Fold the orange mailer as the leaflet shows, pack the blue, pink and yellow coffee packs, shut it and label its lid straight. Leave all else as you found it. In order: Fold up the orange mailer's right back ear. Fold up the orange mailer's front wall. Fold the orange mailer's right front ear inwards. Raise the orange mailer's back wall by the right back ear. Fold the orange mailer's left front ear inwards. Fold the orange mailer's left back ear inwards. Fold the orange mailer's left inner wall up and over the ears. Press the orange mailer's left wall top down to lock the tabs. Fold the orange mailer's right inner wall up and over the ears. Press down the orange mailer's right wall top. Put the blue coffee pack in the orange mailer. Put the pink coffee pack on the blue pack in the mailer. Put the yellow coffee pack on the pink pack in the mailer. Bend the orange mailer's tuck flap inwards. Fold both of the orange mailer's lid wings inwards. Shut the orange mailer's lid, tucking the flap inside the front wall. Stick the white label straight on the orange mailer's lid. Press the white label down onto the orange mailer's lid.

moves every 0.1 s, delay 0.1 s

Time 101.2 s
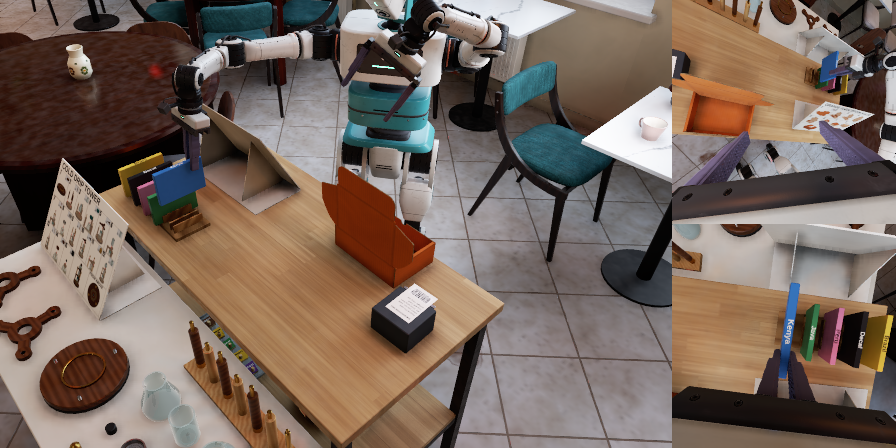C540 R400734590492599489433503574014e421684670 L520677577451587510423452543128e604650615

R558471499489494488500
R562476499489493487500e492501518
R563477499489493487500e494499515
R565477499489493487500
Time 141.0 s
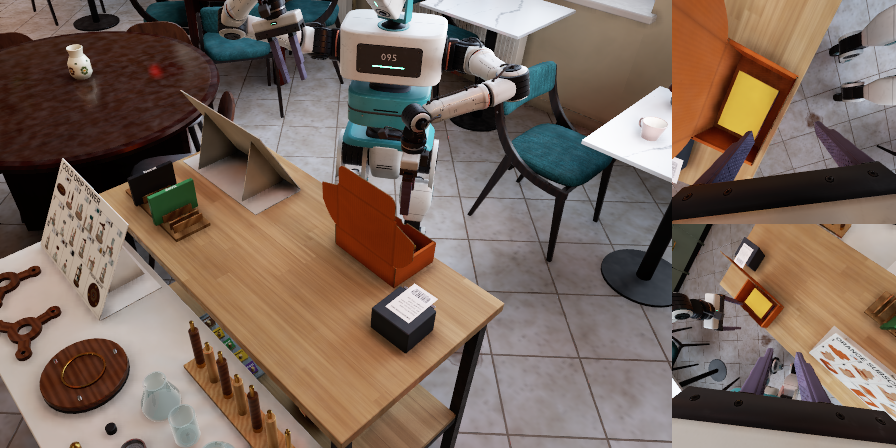C540 R474680613528595482408531524040e424663675 L557754579500600499509501600112e627676608

L533488541502461500500
L533488542502461500500
L533488541502462499500e536489521
L531488538501465499500
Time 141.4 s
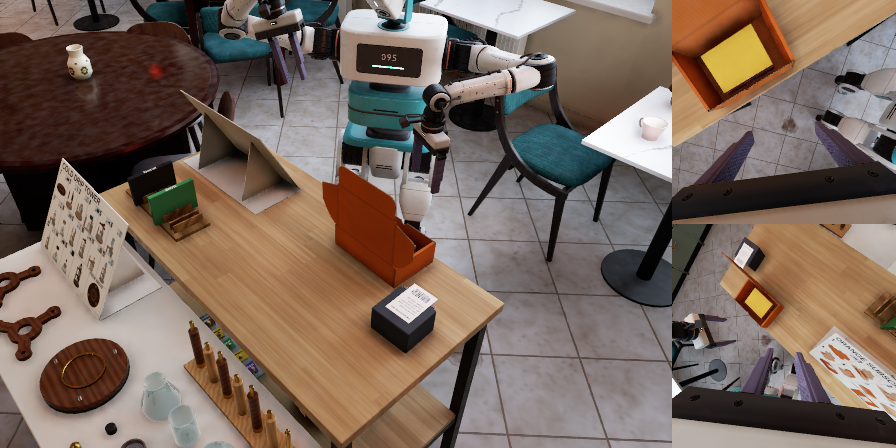C540 R475680613528595482408531524040e424663675 L572748597499600499452500588112e645672616

L527490533501469499500
L518494523502479500500
L509497512502489500500
L504498504
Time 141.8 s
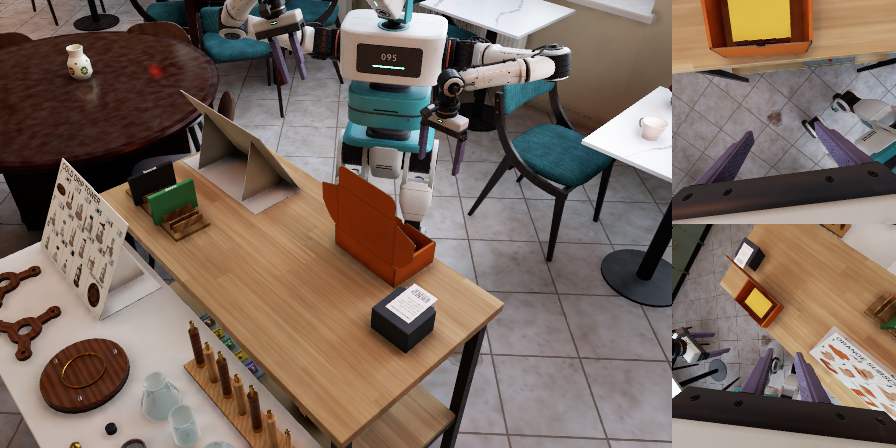C540 R475680613527595482408531524040e424663675 L580745607499600500426500568112e654671622

L502499502501499499500
hold
L500500500500500500500
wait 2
B500500501
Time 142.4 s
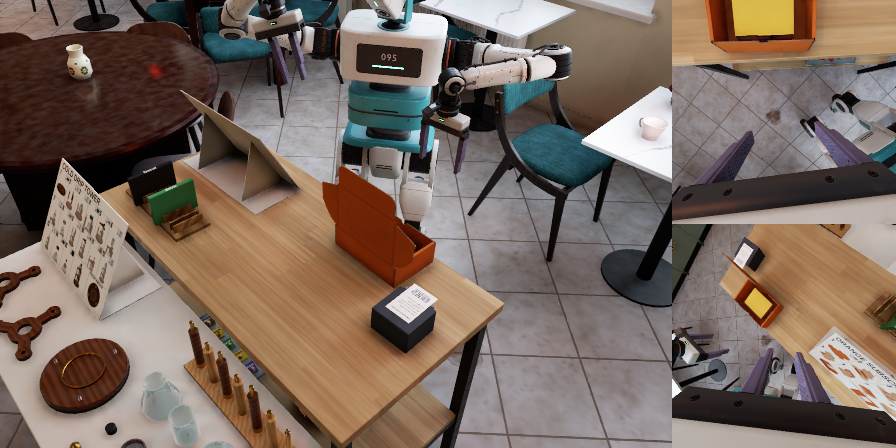C540 R474680613527595482408531524040e424663675 L581745608500600500426500567112e654671623

B500500505
B500500513
B500500523
R501500500 B500500533
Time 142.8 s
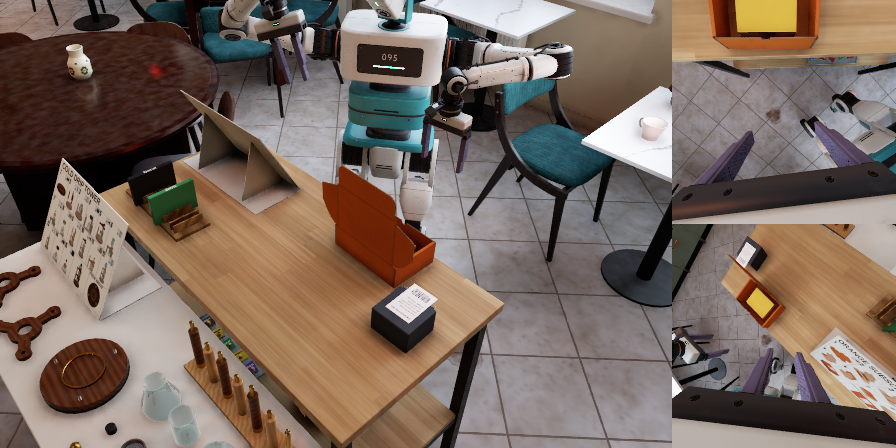C540 R477680611528595483407531521040e425663672 L583745608500600500424500565112e655671624

L501500500500499500500 B500500542
B500500550
R501500499 B500500557
B500500563
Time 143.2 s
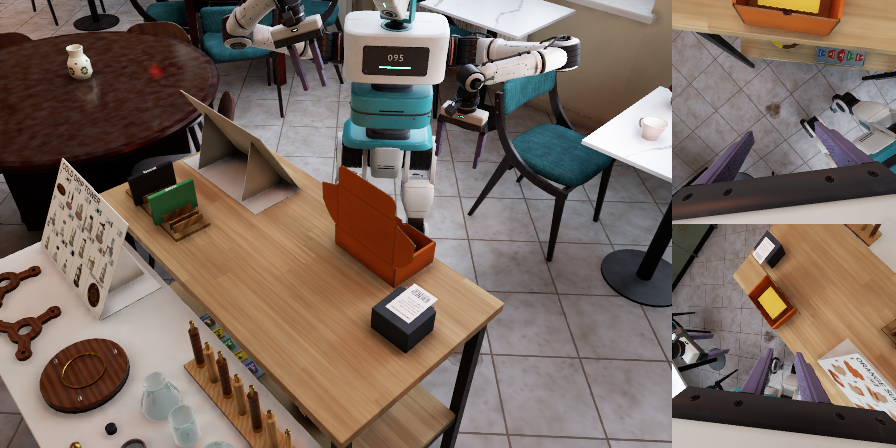C540 R491680602530595487405531508040e430663657 L596745614500600500415500553112e665671638

B500500568
L501500501 B500500573
B500500577
B500500579
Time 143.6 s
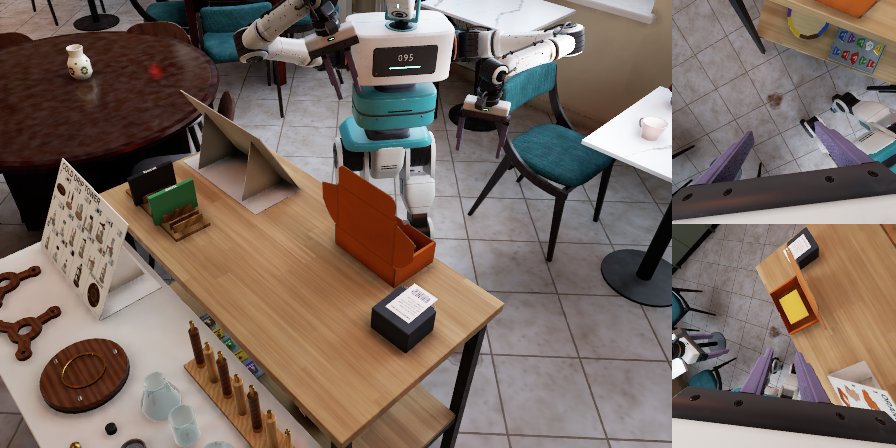C540 R515680591532595494406531488040e443663633 L615745626500600500406500534112e676671664

B500500579
B500500579
B500500577
B500500574
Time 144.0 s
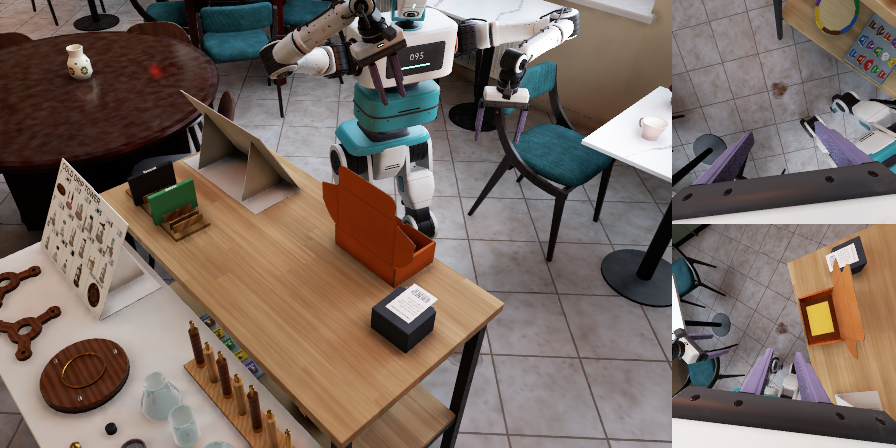C540 R544680586532595502412531465040e464663609 L633745644500600500400500510112e683671695

B500500571
B500500566
B500500560
B500500553
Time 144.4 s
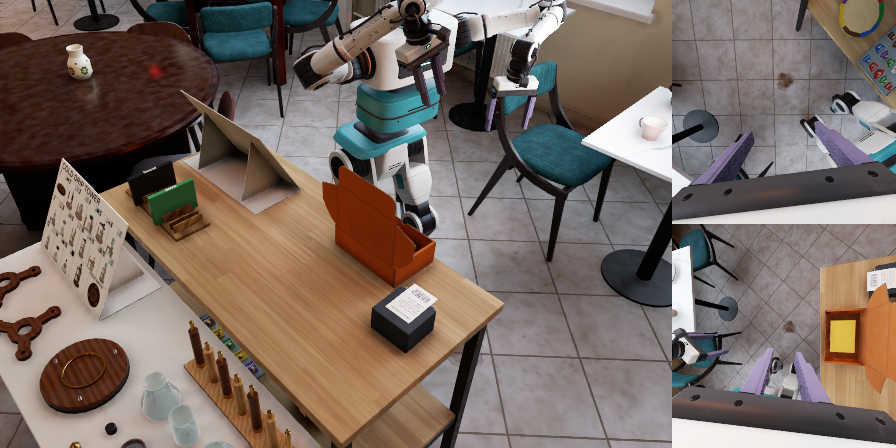C540 R569680587531595509421531447040e487663592 L644745663500600500401500488112e682671725

L499500499 B500500545
R499500500 B500500537
B500500528
B500500518
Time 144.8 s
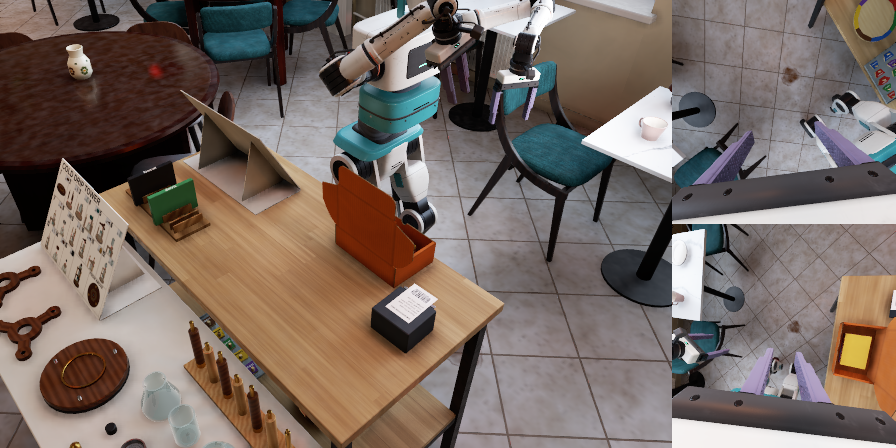C540 R584680591530595513429531437040e504663584 L648745675500600500403500475112e678671743

B500500508
R499500499 L500500499 B505500502
B518500500
B533500500
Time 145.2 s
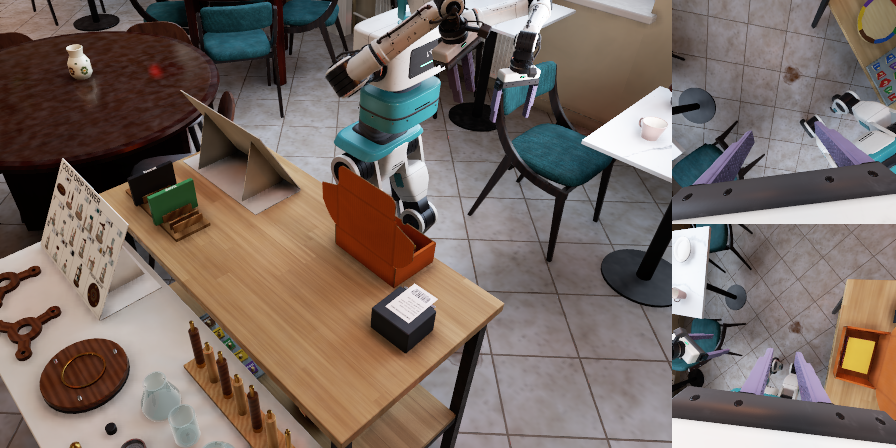C540 R587679591530595513430531436040e508663582 L650745677500600500404500473112e677671747

B546500500
B553500500
B556500499
B554500499
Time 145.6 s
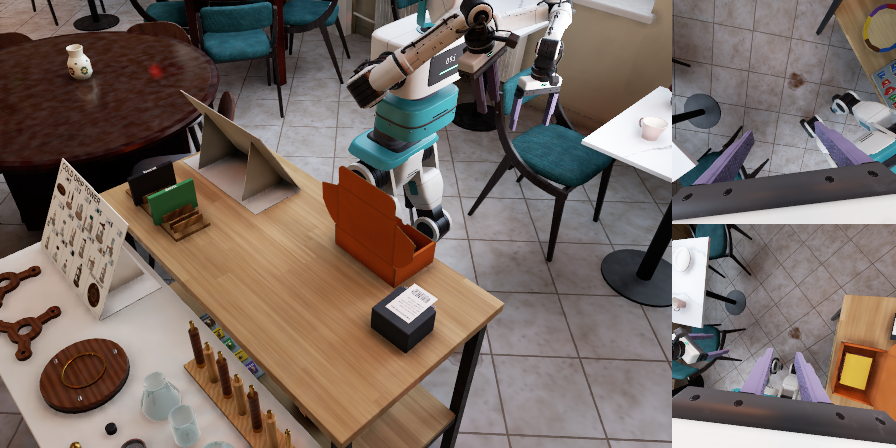C540 R602680576530595513430531436040e521663569 L665745662500600500404500473112e690671733

B547500500
B535500500
B520500500
B506500499
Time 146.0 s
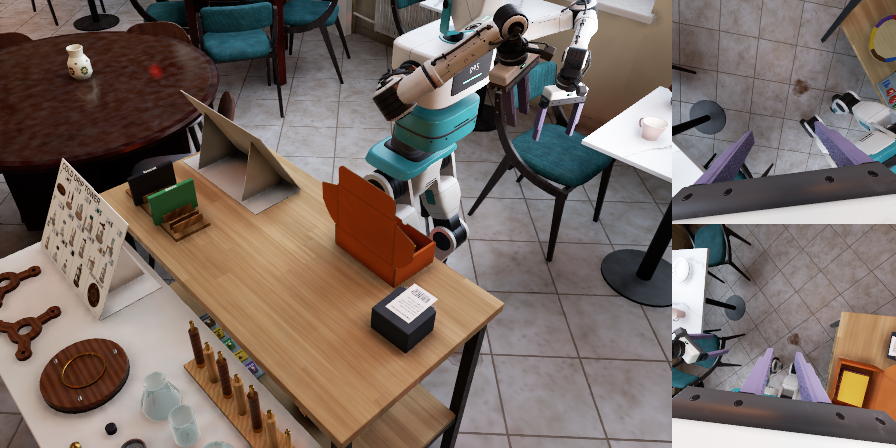C540 R616680562529595514430531436040e536663554 L679745648499600500404500473112e705671718

B499500494
B499500487
B501500479
R500501499 L500501499500501500500 B503500471
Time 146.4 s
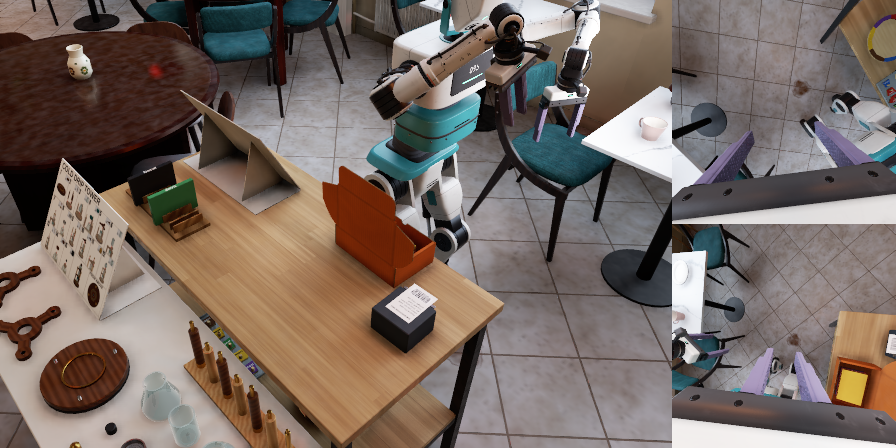C540 R613680561530595512428531438040e535663554 L678745645500600500403500476112e707671715

R499500500 L500500499 B504500464
B504500457
B504500451
B505500444
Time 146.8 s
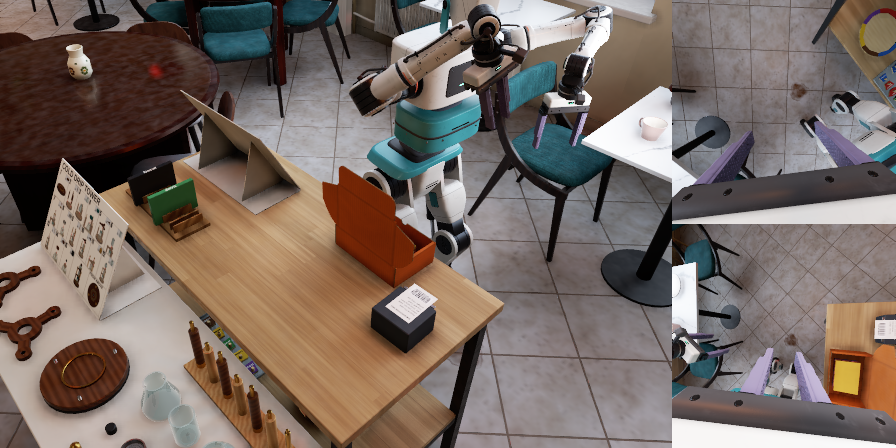C540 R600680557531595509421531447040e523663559 L674745633500600500401500489112e711671700

R499500500 L499500500 B505500439
B505499434
R499500500 B505499430
R499500500500501500500 B506500426
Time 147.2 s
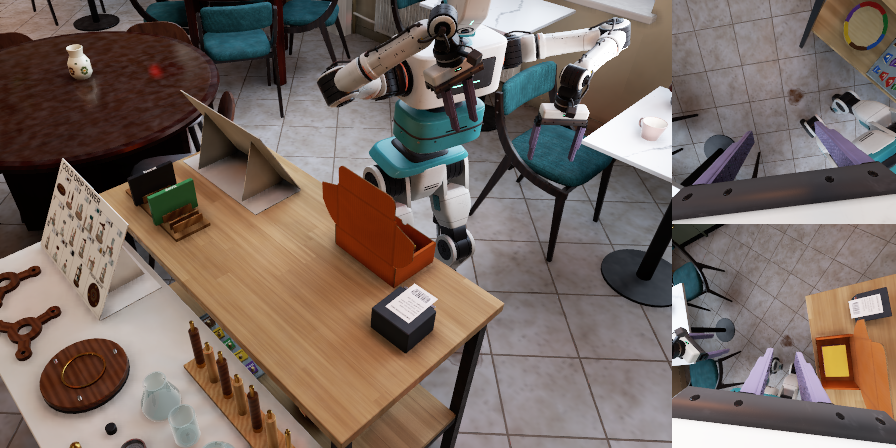C540 R577680554533595503413531463040e503663570 L665745613500600500400500508112e714671674

B506500423
R500500500500500500500 B506500420
B507499419
B507499418
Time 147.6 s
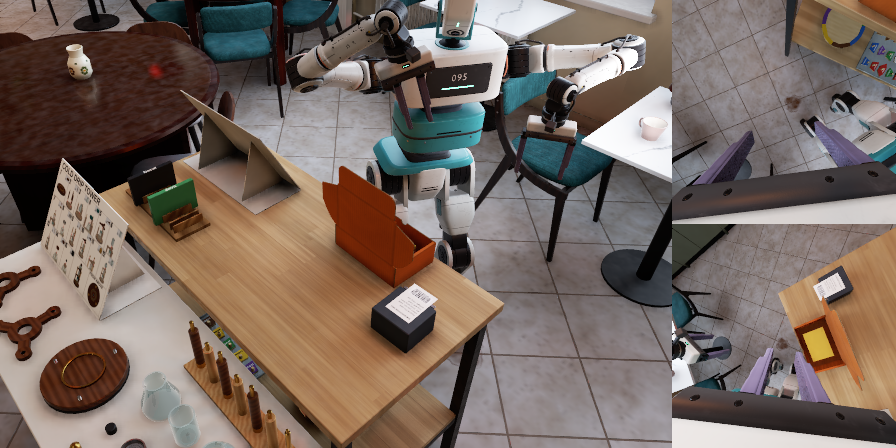C540 R546680557532594493406531488040e477663595 L647745590500600500406500535112e710671631

L500500499 B506499418
B506500419
B506500421
B506500423
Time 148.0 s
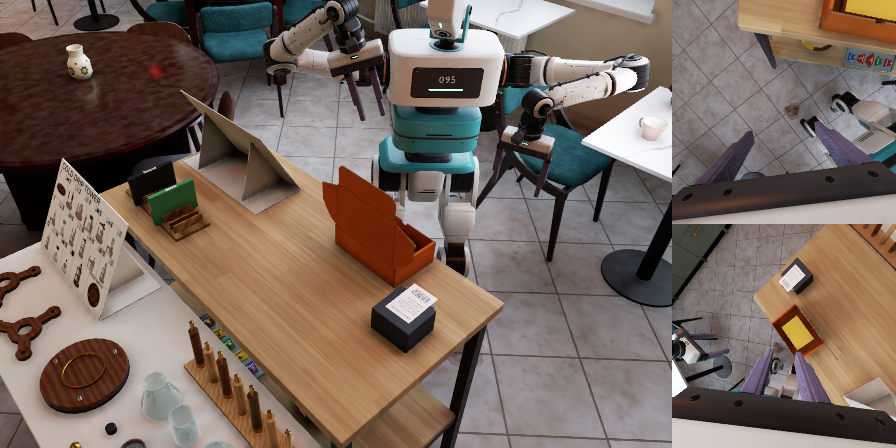C540 R522680565530594486406531509040e464663614 L628745576500600500416500554112e700671606

B506499425
R500500500 B506499429
B505500433
B505500438
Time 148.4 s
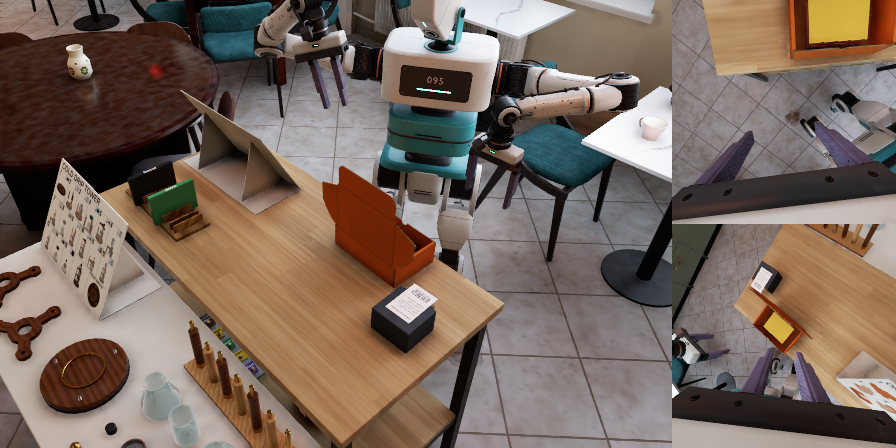C540 R500680579526594480410531530040e455663641 L605745565500600500430500572112e682671578

B505500444
B504500450
B503500456
R501500500 L501500501 B503500463
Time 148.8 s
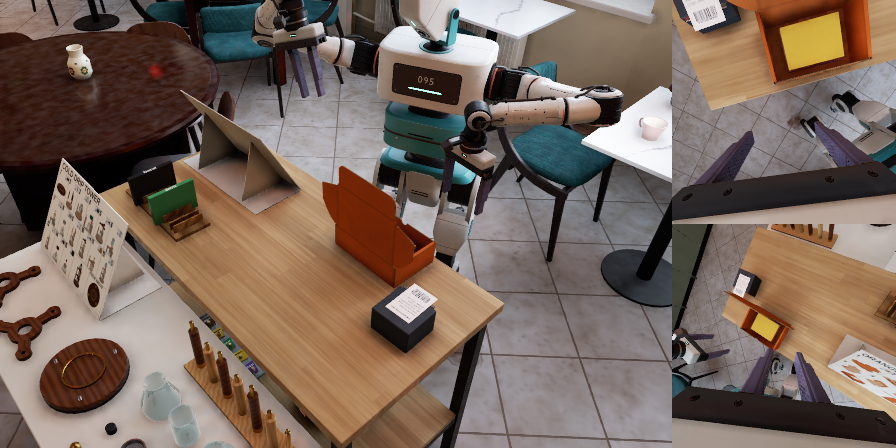C540 R486680592523594476416531545040e452663661 L588745561500600500443500582112e664671560

B502500470
R501500499 B502500477
B501500485
R501500499 L501500499 B501500493
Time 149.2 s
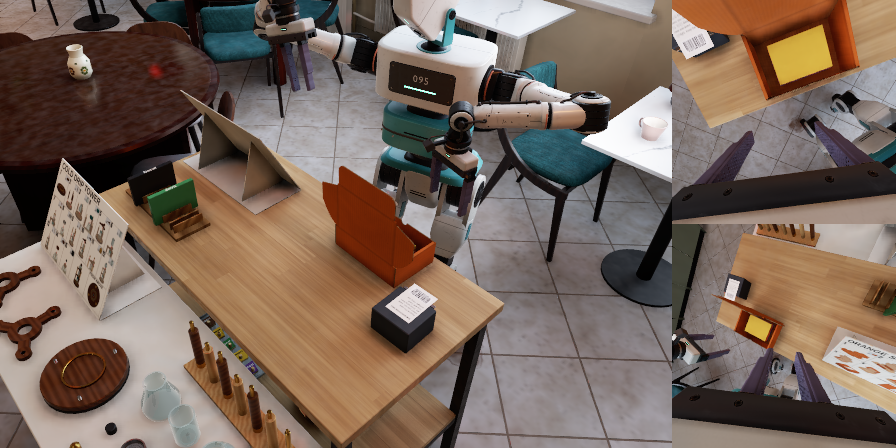C540 R480680599520594474421531552040e452663673 L579745560500600500451500587112e654671552

hold
L501500500
hold
hold
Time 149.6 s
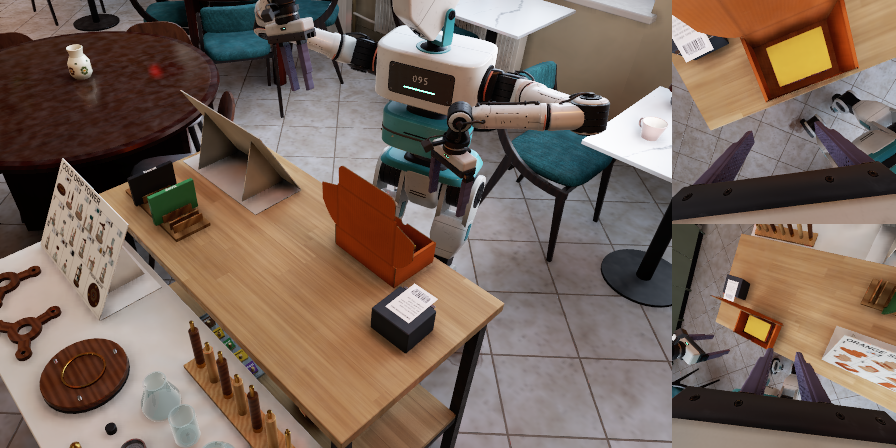C540 R480680600520594474421531553040e452663674 L578745560500600500451500587112e653671551

hold
R516511484501485506460 L496498473501501503460
R532522469502469512500 L492497446502502506460
R539527461503464514500e518487455 L492498435503502507460
R538526462502464514500e522486456 L492498435503502507500
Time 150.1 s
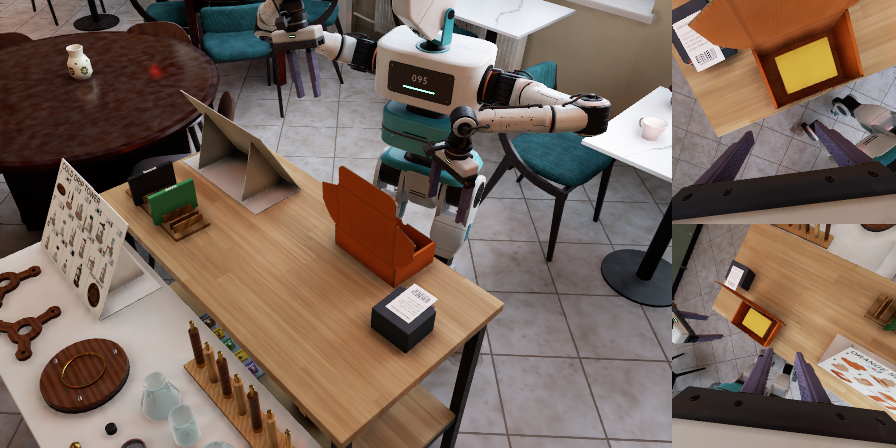C540 R487684593517596480408523533040e454662665 L576744549496600502453496588112e654673551

R536525465501464514500e525492453 L491496437501502508463
R535525463501464514500e529498451 L490496437501502508500
R536525461501464513500e533500453 L487497436501502507500
R535525461501465513500e537501455 L483497440501502507500
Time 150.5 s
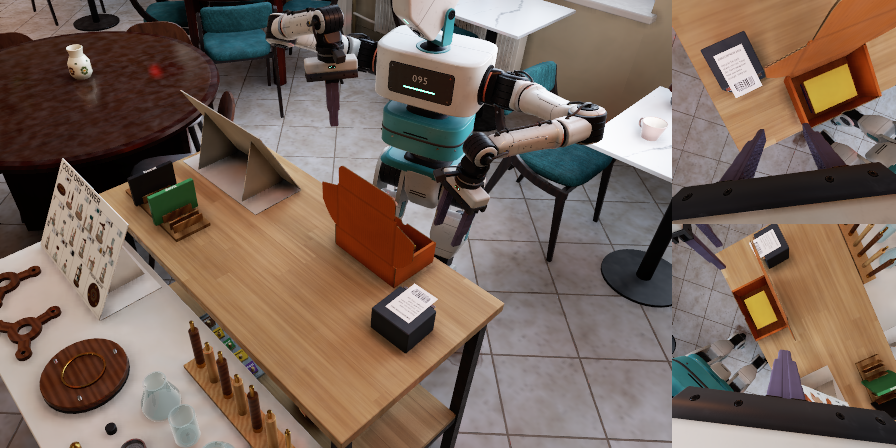C540 R505697575502600491404499473000e469658638 L572743518484598508457485589058e647677547

R531524457501470512500e540504458 L474499455
R527521453500477509500e543506461 L468502471
R519517453500487505500e541508468 L471503482
R511512457e537508476 L480502489
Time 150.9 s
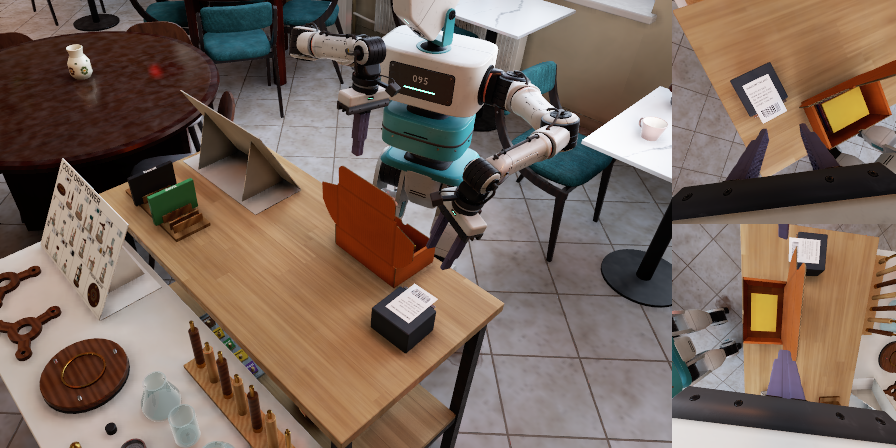C540 R517706558491599492422488438000e484659624 L562742501479597510459482590058e633679545

R507508467 L488501494
R504504478 L494500497
R501502487
R500501494
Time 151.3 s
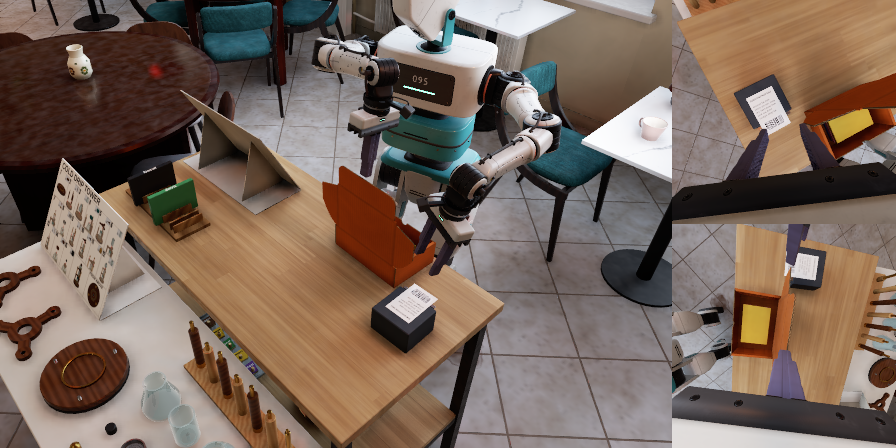C540 R521711543489599492425487435000e498662615 L557743498479597509459483590058e624680544

hold
R499499499499500500500
hold
hold
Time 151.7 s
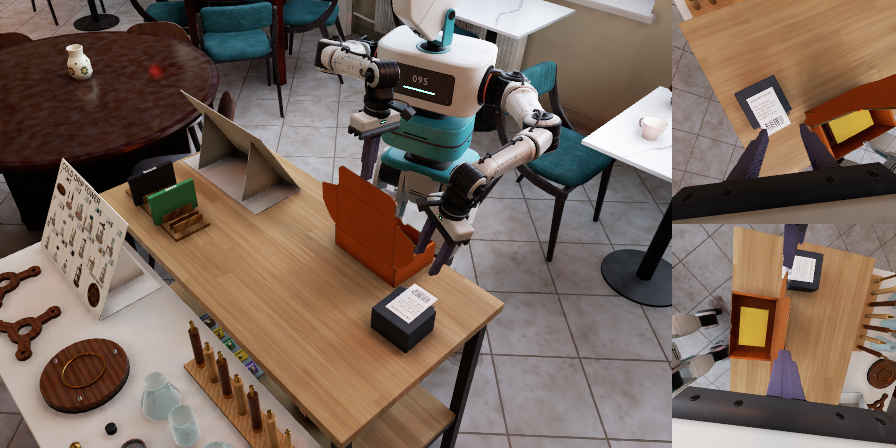C540 R521711542489599491425486435000e499663615 L557743498479597509459483590058e625680544

R501506500
R504512501
R512510509
R520506516
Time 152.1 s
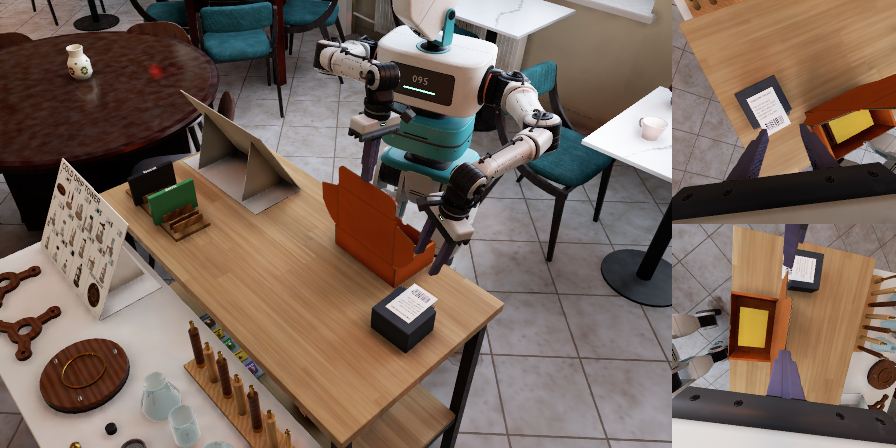C540 R521713542489599491425486435000e498664615 L557743498479597509459483590058e625680544

R516508513
R509510507
R506512504
R507513505
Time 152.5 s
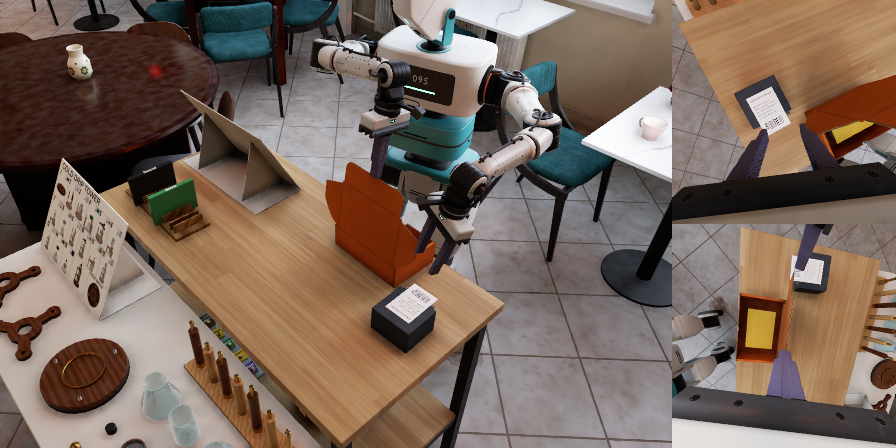C540 R528714547489599490425485436000e496663616 L557743498479597509459483590058e625680544

R509516507
R510519508e495504501 L499502498
R510524508501499499500
R509526506
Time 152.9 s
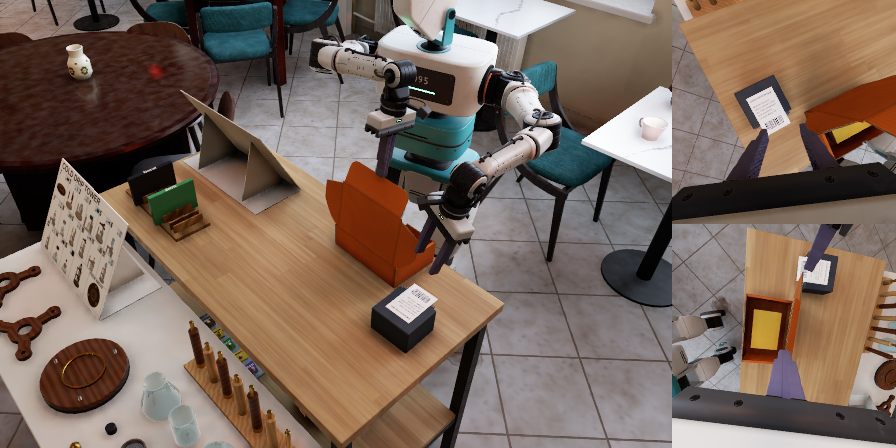C540 R532716551489599490425485436000e495663616 L557743498479597508459483590058e625680544

R507526505
R505526503
R498526497
R492525492
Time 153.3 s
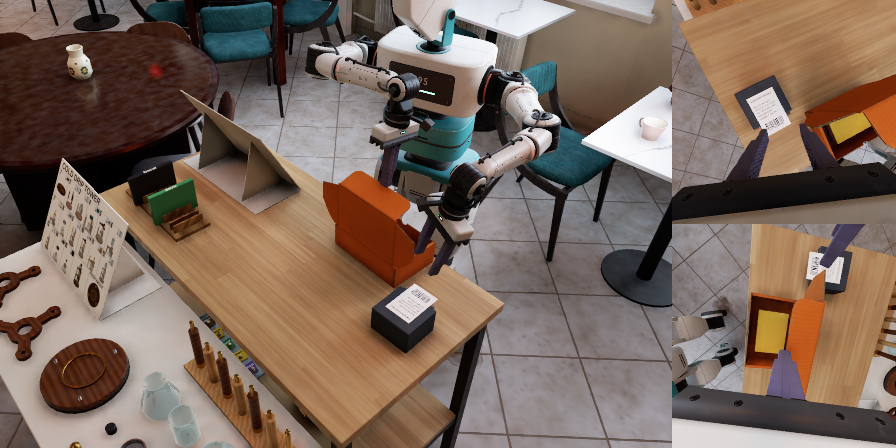C540 R535728554489599491425486435000e492669615 L556743498479597509459483590058e624680544

R491523492
R495516495
R503487502e502490502
R508459510500502500500e505475506
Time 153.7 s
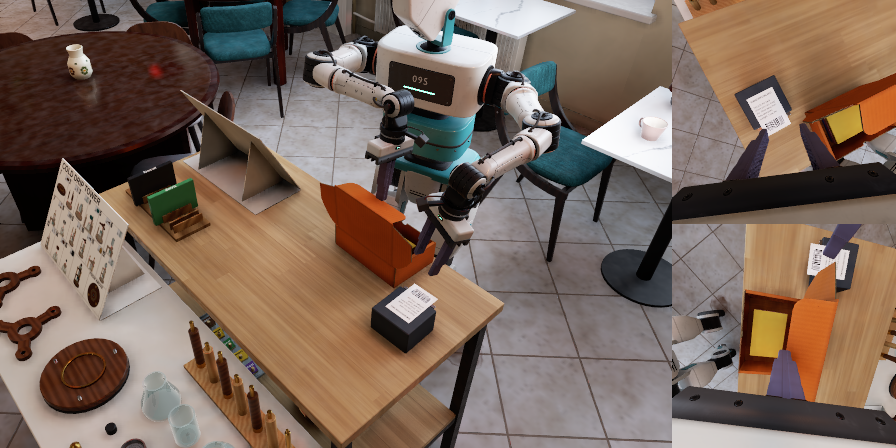C540 R532735551490599491425486435000e491673615 L556743498479597509459483590058e624680544

R497454520499510498500
R480466529498518495500
R466482538497526492500
R460495545497532491500
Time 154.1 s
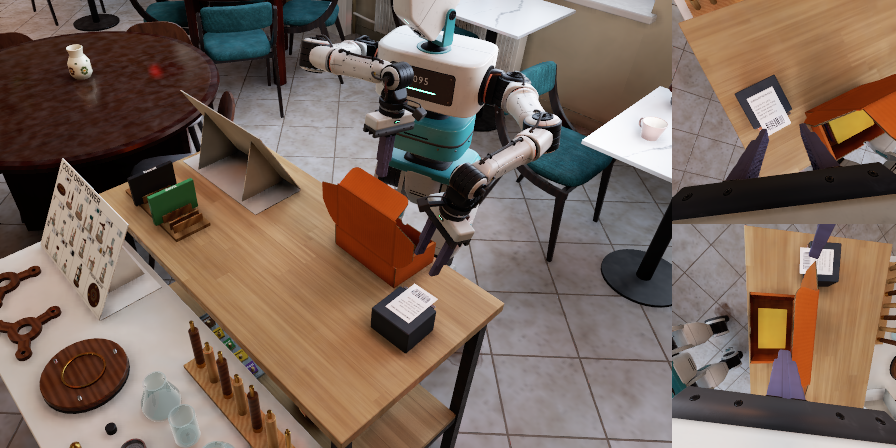C540 R530718559492599490416488446000e486664621 L557743498479597509459483590058e624680544

R455504544497535490500e445505551
R451510537497536490540e451509555
R447517527497535490540
R443522519498534490540 L500500500
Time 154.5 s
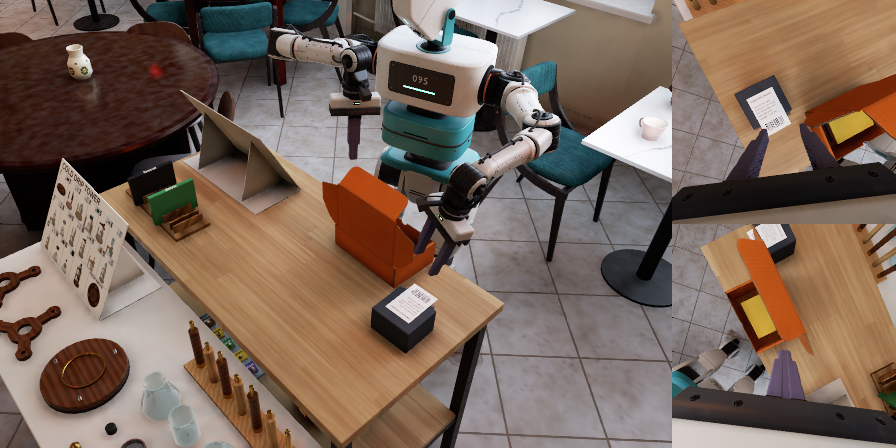C540 R508720579501599484400501501000e458668648 L556743498479597509459483590058e624680544

R443525514498534490540
R447527511497532492540
R467531506498522495530e489516528
R487534500499510498500
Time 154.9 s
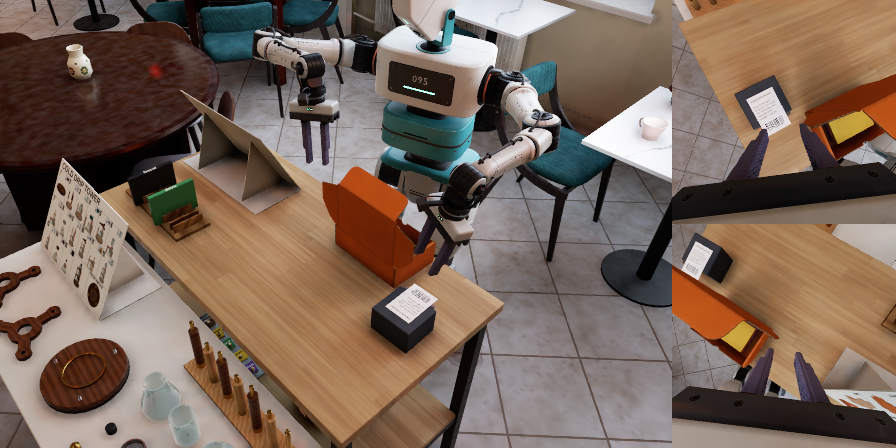C540 R487729584505598479411515544046e450676664 L556743498479597509459483590058e624680544

R497529496500503499500
R499521497500502500500
R499512498
R500505500
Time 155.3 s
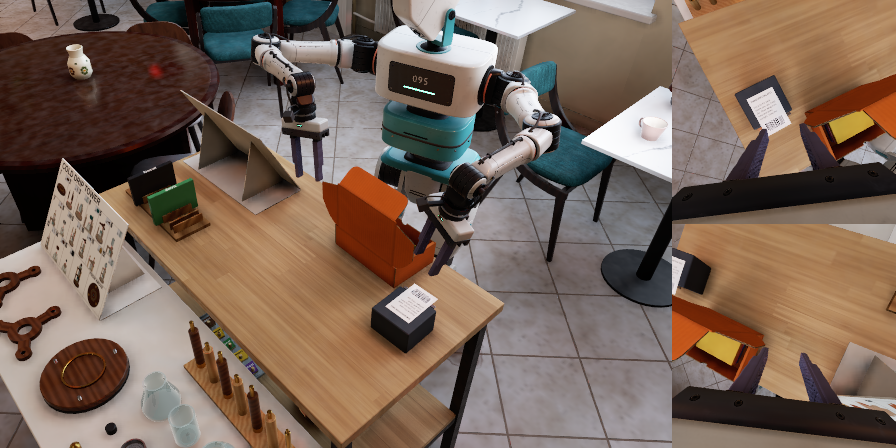C540 R483743583506597477417517553058e448682667 L556743498479597509459483590058e624680544

R500501500500500500500
hold
R500500500
hold
R501500499
R503500496 L497500503
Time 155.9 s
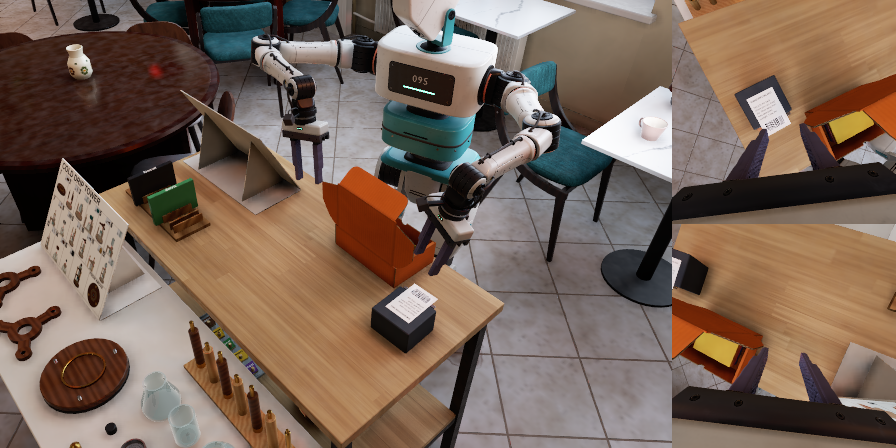C540 R483743583505597477417517553058e448682667 L556743498479597509459483590058e624680544

R504500493 L495500505500500501500
R504500493 L495500505
R504500495 L497500505
R506500499 L500500506
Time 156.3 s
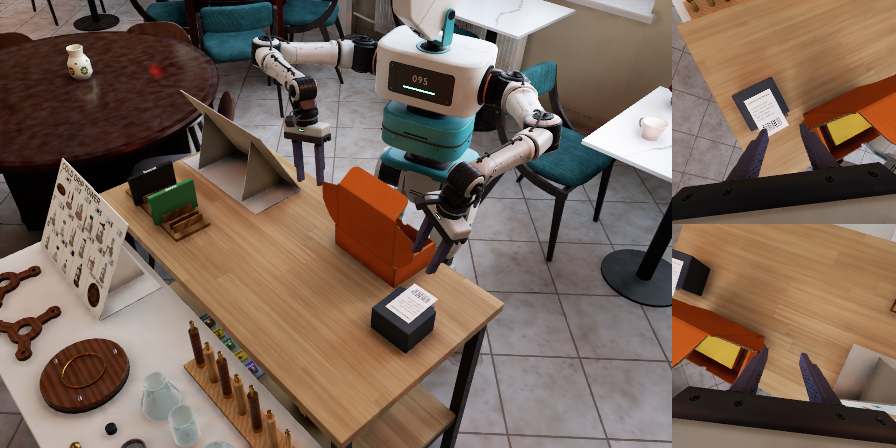C540 R484743581505597478417517553058e449682664 L555743499478597509459483590058e625680544

R508500503 L503500508
R510500503 L503500510
R510499501 L502500510501501500500
R511499500499498499500 L500500511501503500500
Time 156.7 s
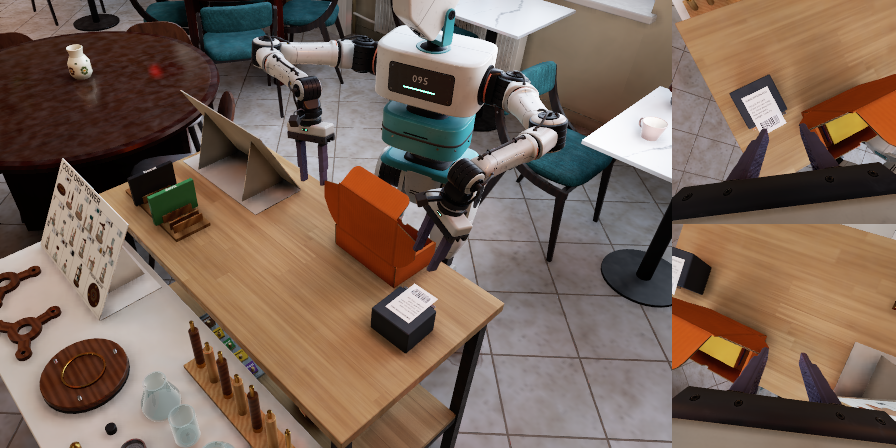C540 R487743582505597478417516553057e449682663 L556743502478597508459484590057e629679544

R511499499499495500500 L499500512500505501500
R512499498499492501500 L499499513500508502500
R514498498498490501500 L499499514499511502500e508496501
R515499498498488501500 L498500514499512502500
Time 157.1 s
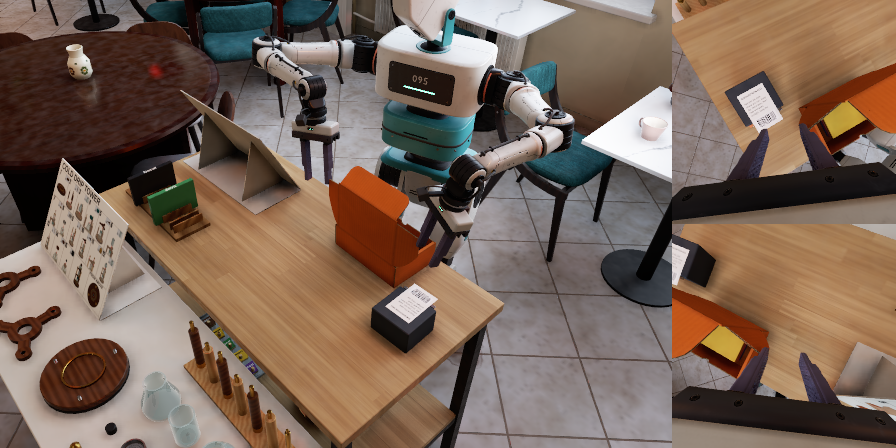C540 R490743583505598479413515548057e449681662 L558743505479597508465485592057e632679545

R514499497498487502500e502495495 L498500514498513502500
R513500495498486503500e503496492 L497501515498514502500
R512501493498484503500e504499489 L495501514497516502500
R510500490498477505500 L491501511496522502500
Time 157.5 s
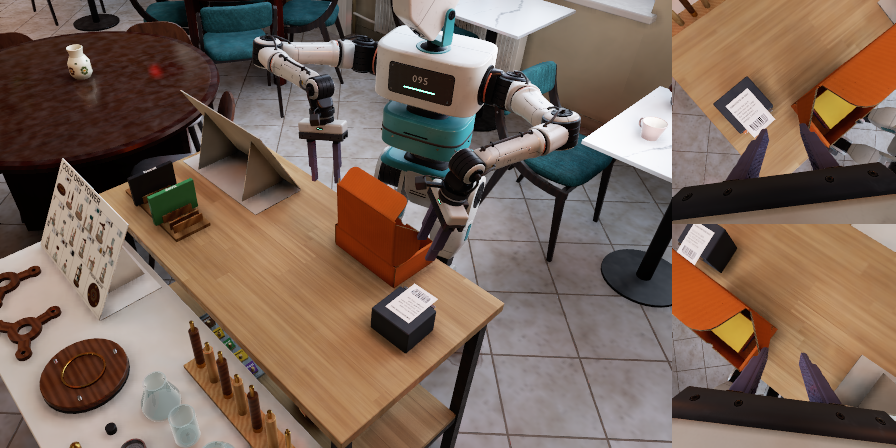C540 R496743582506597477405512530058e450680659 L558742511478597508484488598058e636678545

R508499487498471506500 L488500509495529502500
R509498485499469506500 L486499510495532502500
R509498484499467505500 L485499512495533502500
R510498482499465504500 L483499512496534501500e479499499
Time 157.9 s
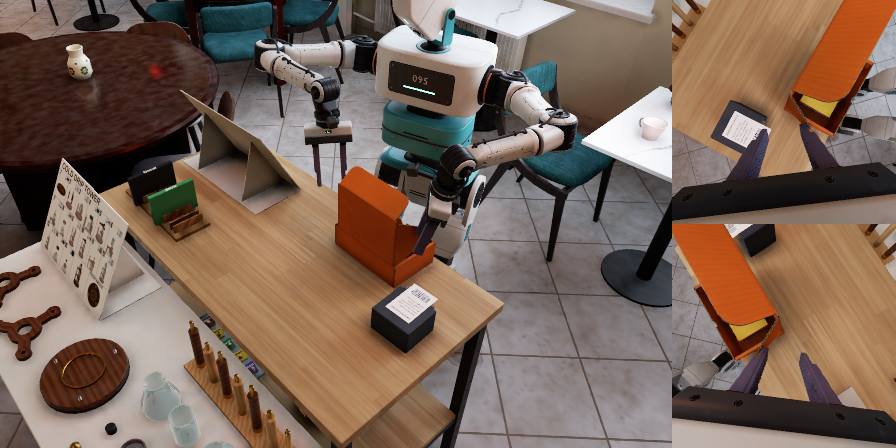C540 R500742577507597478401505490058e452680653 L553742515479597510524495597058e633679545

R510499481500465503500 L482499512497535500500e474498500
R509499482499465502500 L483499512497536501500e476501500
R509499484498465502492 L485500512497535502492e479503500
R509499488496467504500 L489500511497533504500e488503500
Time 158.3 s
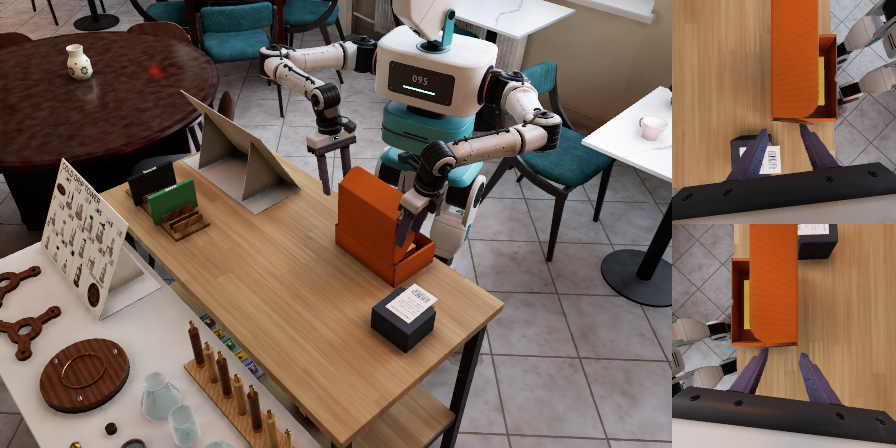C540 R504742569513598484420500440058e457682645 L546741520485598515571500571058e623679545

R510500493495471506500 L493500511496529506500e502501500
R511506500492483509500 L502505510492518508500e526502499
R513512507489494513500 L509511511489506512500
R514515512487499515500 L515514513488500515500
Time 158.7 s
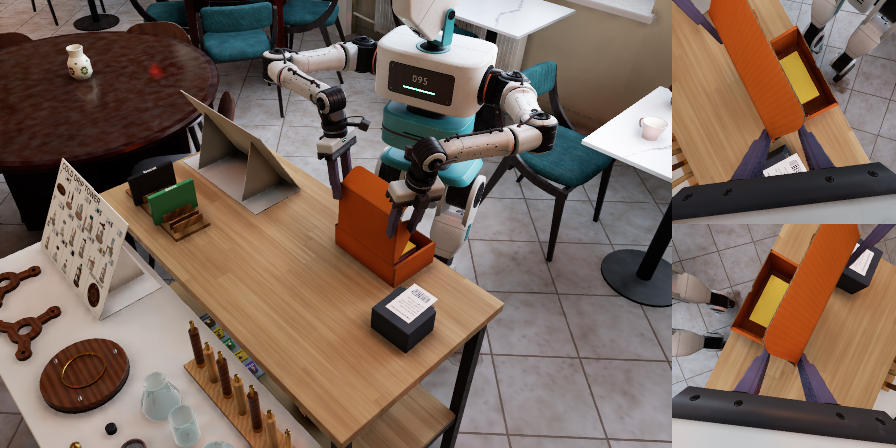C540 R508742566510598482451489414050e459682641 L544742525483598513593511536050e625680544

R516514514487501514500e504491497 L516515514488499515500
R516514514489501512500e506494492 L515515515490500512500
R515515513492500509500e507500489 L514515515493500510500
R514517512495500505500 L513516513495500507500
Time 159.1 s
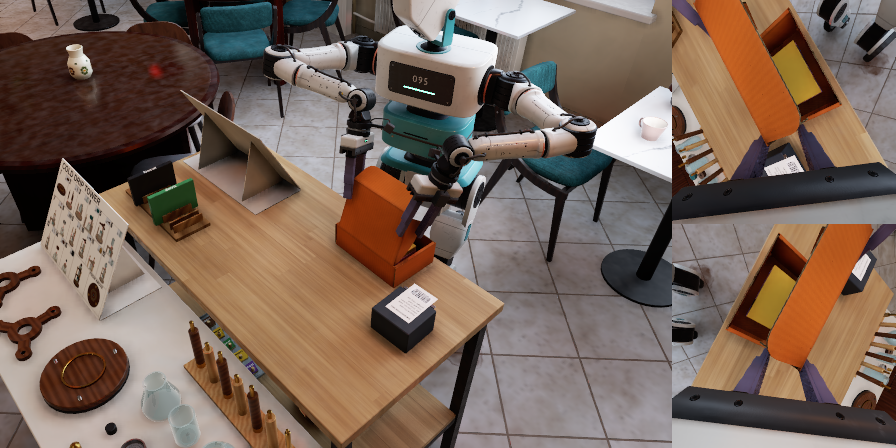C540 R514748572490593464457463418050e460679639 L550748530463593495588537531050e649684547

R513518511497500503500 L512517512497500504500
R511518509 L510517511
R510518508 L509517509
R508516507502500498500 L507515507502501498500
